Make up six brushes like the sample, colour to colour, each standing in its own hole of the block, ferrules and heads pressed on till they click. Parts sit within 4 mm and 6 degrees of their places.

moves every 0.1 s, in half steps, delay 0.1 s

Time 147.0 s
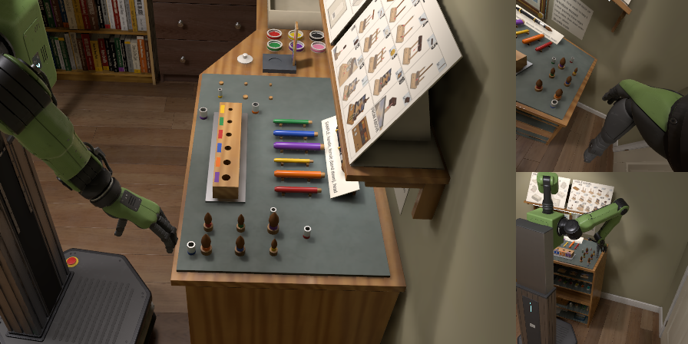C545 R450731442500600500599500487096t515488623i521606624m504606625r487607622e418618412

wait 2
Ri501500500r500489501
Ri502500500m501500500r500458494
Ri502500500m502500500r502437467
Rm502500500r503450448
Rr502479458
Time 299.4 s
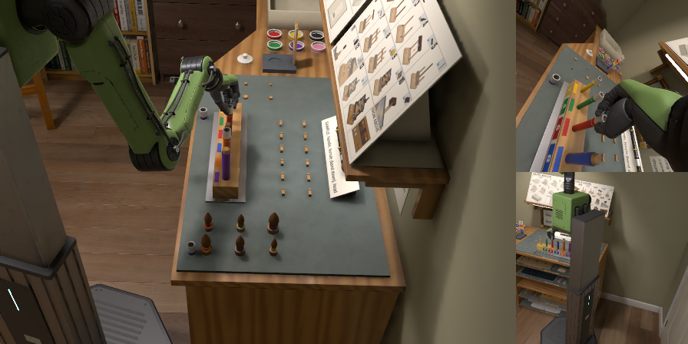C545 R488742569525597495535496594014t514532624i523559625m504564625r490543555e453701476

R501432472501522506500t501491500i500510500m501507500r500499505
R498444454501532512500m501505500r500499505
R497460443501538514500m501503500r500499506
R495472441499538514500i500502500r500499505
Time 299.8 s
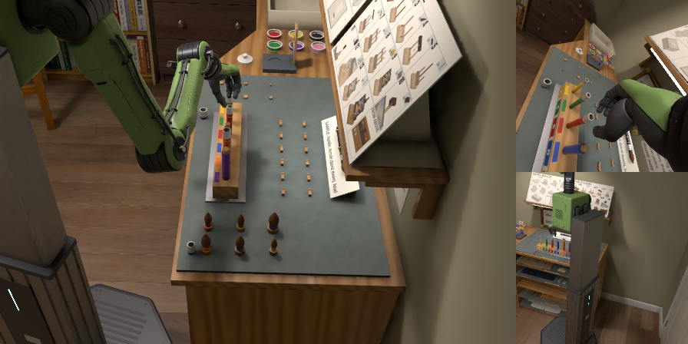C545 R487730562518598493552497586031t515524624i523569625m505571625r490542561e459699472

R495482441499538512500m501500500r500499504
R496488439499538512500
R494494439499538510500
R492496439499538510500
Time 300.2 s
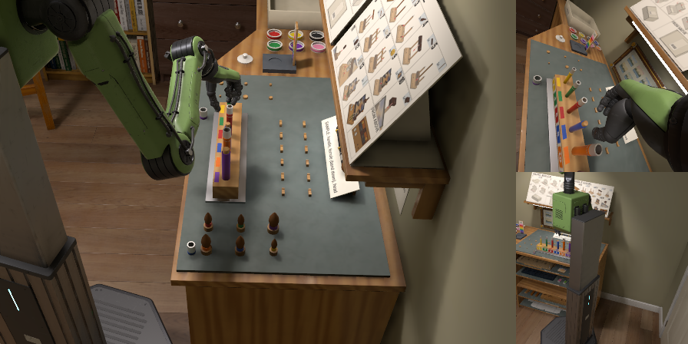C545 R486726549507599489573503568033t515523624i523570625m506571625r490540565e462696464

R492500437499538510500
R490504437499540508500
R492508437499540508500
R490512439499540508500
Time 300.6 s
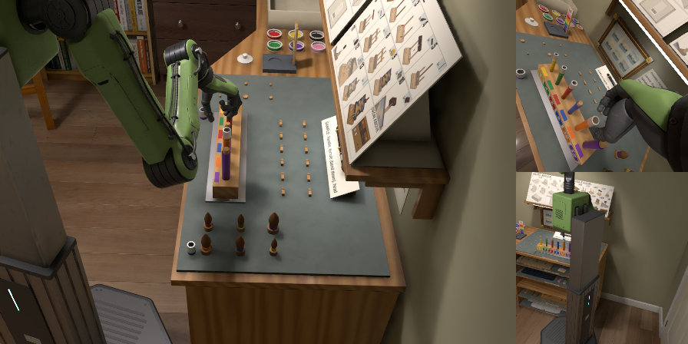C545 R483726536497599489589508545033t515523624i523570625m506571625r490540565e464692456

R490514439497538506500
R490514437497540506500
R488516437498540504500
R488520439500540504500
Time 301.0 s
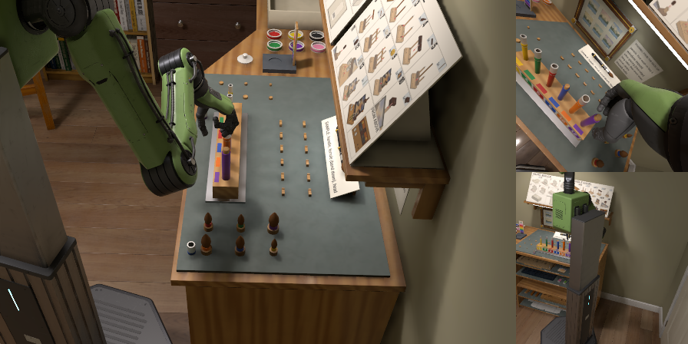C545 R480729523490599490598512517033t515523624i523570625m506571625r490540566e464689448

R488522439498540502500
R486522436498540502500
R484522438498538502500
R484524438498538500500
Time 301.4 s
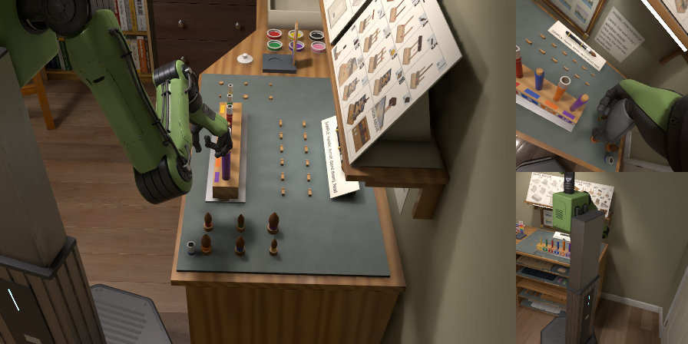C545 R477734510485599493598514488033t515523624i523570625m506571625r490540566e462686440

R485524440498540500500
R483526440498540498500
R483528440498540498500
R483528440496540498500
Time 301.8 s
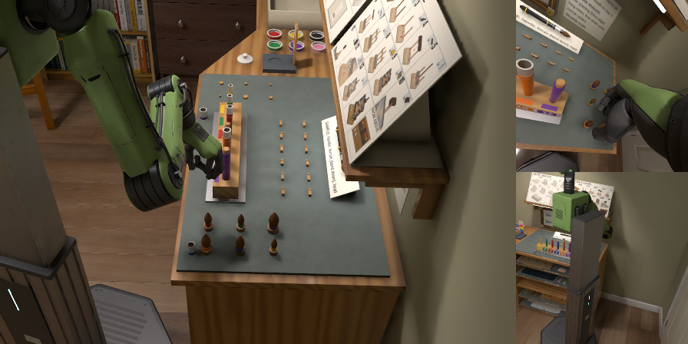C545 R474739497485599497591513461033t515523624i523570625m506571625r490540566e457684434

R483530442496540496500
R483532444498538496500
R483534444499538494500
R483534446497538494500
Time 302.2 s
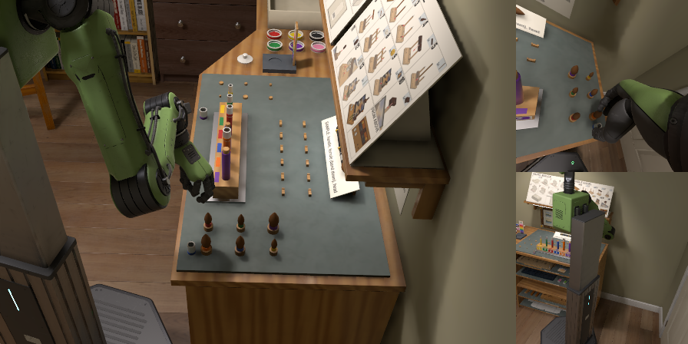C545 R470746485487599499577509436033t515523624i523570625m506571625r490540565e452682428

R485540448497540492500
R488544453497540492500
R492552459497538490500
R497558466497536490500
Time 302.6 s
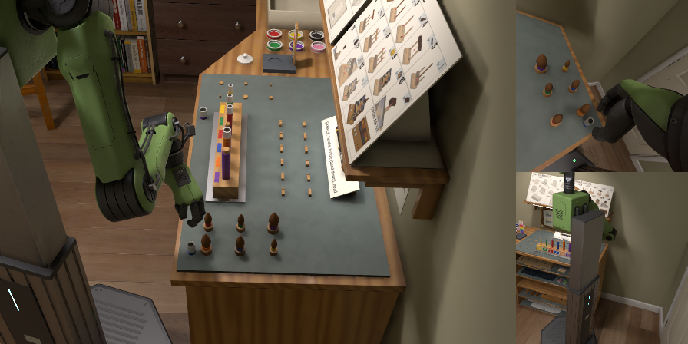C545 R467755474493600500555504417033t515523624i523570625m506571625r490540566e446683427

R504558478499530492500
R509552491499522492500
R510538499500514496500
R506522501500506498500
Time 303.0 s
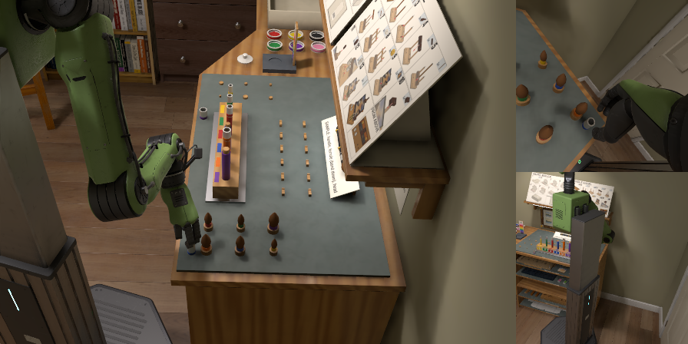C545 R468766470499600499538500407033t515523624i523570625m506571625r490540566e444687431

R502508500
R500502500
hold
hold
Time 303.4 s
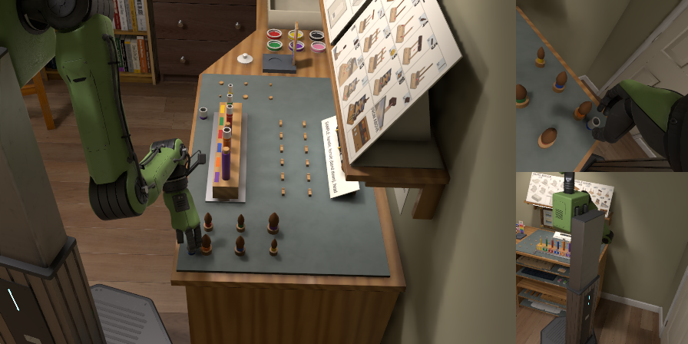C545 R469768470500600500537500407033t515523624i523570625m506571625r490540566e443688431

R500514500500504500500
R500530500500508498500t500503500i500498500m500498500
R500530500500508498500i500500501
R500520500500504500500t500502500i500499500m500498500
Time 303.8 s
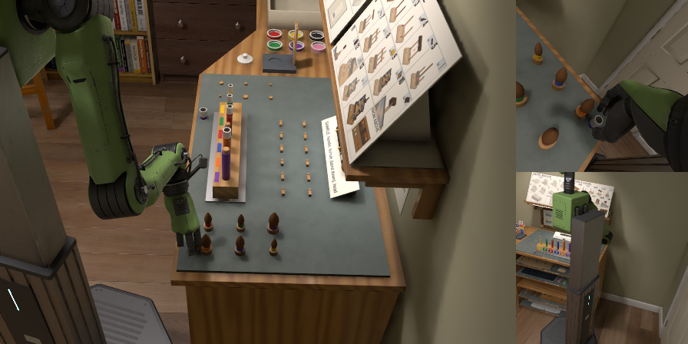C545 R469773470500600500533500405029t515525624i523569625m506569625r490540566e442689433

R500510500500502500500t500502500
Rt501507499i500497499m500496499r500500498
Rt500501500i500501500m500499500r500500501
Rt500504499i500498500m500497499r500500499
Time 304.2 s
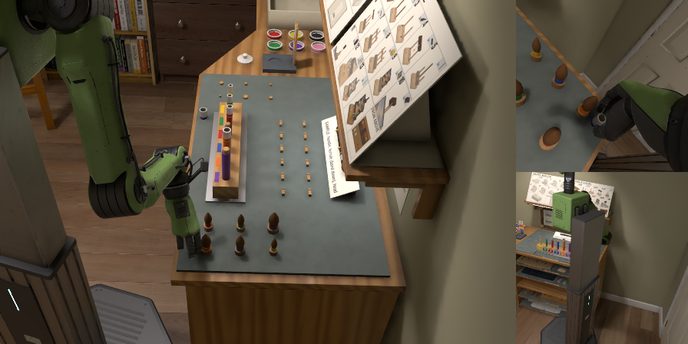C545 R469774470500600500532500405023t516529623i523568625m506567625r490540565e442690434

Rt499503501i500495501m500494501r500500501
Rt500508501i500490501m500490501
Ri500490501m500496501
Rt500498500i500494500m500500499
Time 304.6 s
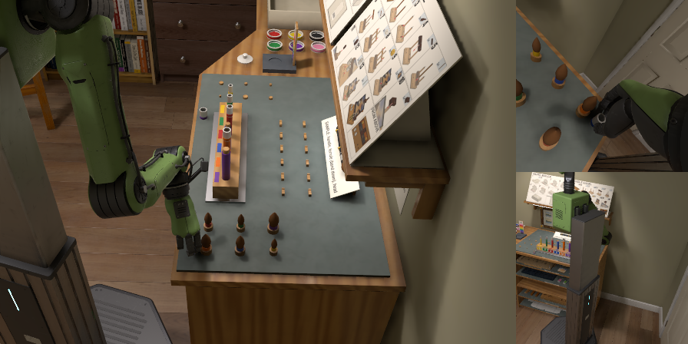C545 R469774470500600500532500405014t515532625i524562626m506561626r490540566e442690434

Rt500504498i500498498m500497498
Rt501510497i499497498m500494498r500500498
Rt501510498i499499499m500496499r500500497
Rt501509498i499497499m500496499
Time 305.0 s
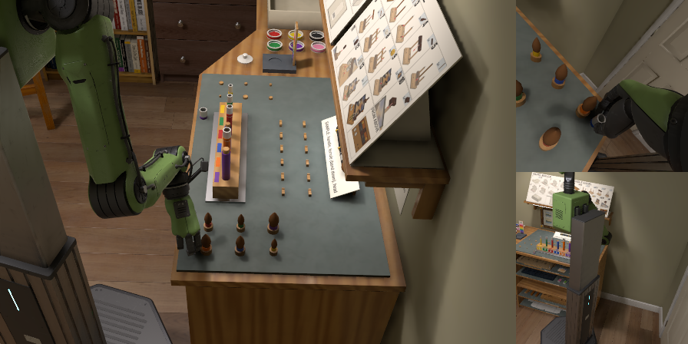C545 R469774470500600500532500405013t515532624i524561626m507560625r490541564e442690434

Rt501509497m499495498r500500497
Rr500500497
hold
Ri499496499r500501497
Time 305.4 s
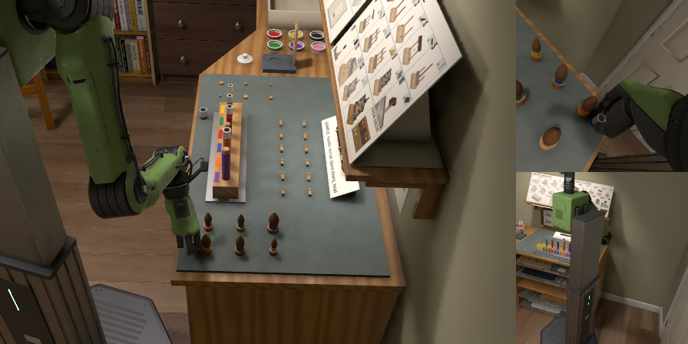C545 R469774470500600500532500405013t515533624i524562626m506560625r490541561e442690434

R500496500
R496472502500494500500
R491446505502486502500t501508498r500501498
R486426517503476506500
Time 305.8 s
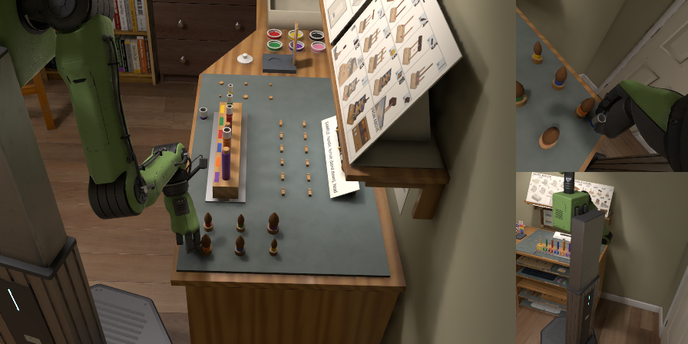C545 R468768471499600500536501407013t515533624i523562626m506560625r490542558e443688431

R485418533505468511500t501509497i500495498r500501498
R494426546505464511500t501511497i500494498m500494498r500501499
R505438555505462511500t501512496m500493497
R512448561505460509500i499494498
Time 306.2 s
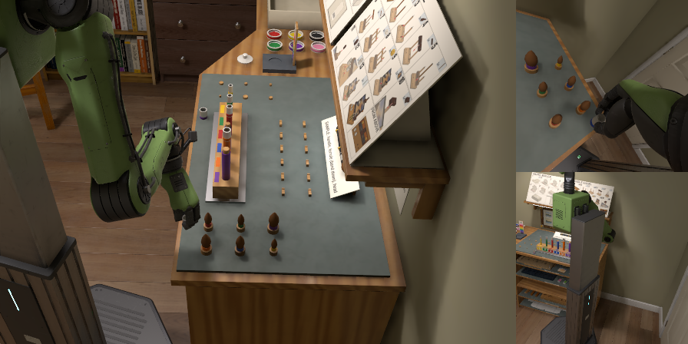C545 R467753479492600503558507419012t515533624i524561625m506560625r490543556e447685428

R514452562505460507500
R516456562505462507500t501508498i499496499m500495498
R516458564506460505500
R518462566504460504500
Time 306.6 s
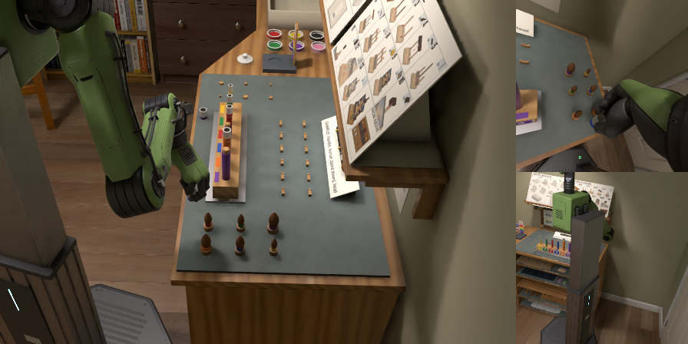C545 R470743493486599504578513439013t515533624i524561625m506560625r490543556e453686433

R518464566504462502500
R518464566506462501500
R516464566506460501500
R516468566504460500500
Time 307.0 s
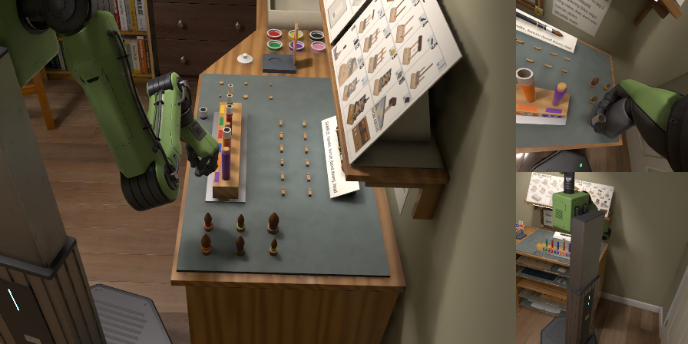C545 R474736506485599502592515464013t515532624i524561625m506560625r490543556e458688440

R514468568504462498500
R514470568504462498500
R514472568504460496500
R514474566504460496500
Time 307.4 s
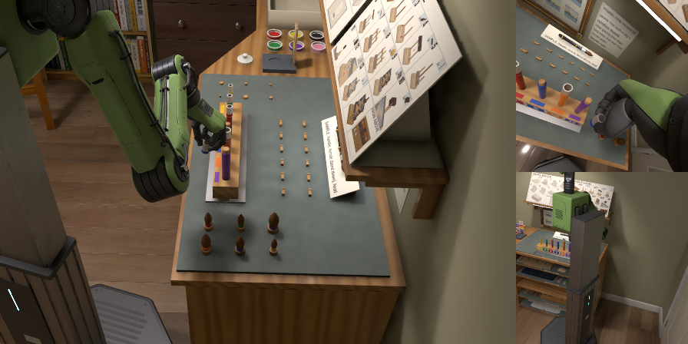C545 R477729520485599500599515492013t515532624i524561625m506560625r490543556e462691449

R512474565505462494500
R512478565505462494500
R512482565505460492500
R514490564503460492500
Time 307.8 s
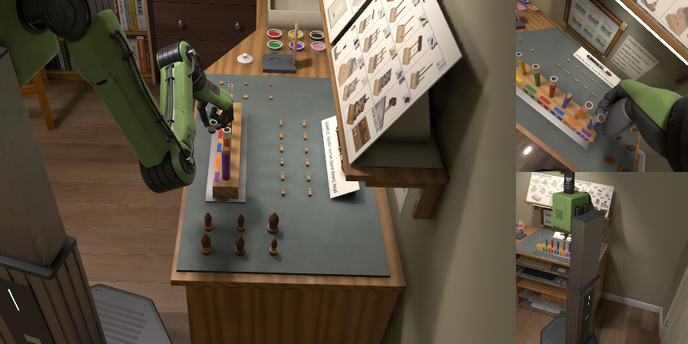C545 R481725534489599500597511521013t515532624i524561625m506560625r490543556e463693457

R516496562503462492500
R519506560503462490500
R519516558503462490500
R519530550501464490500
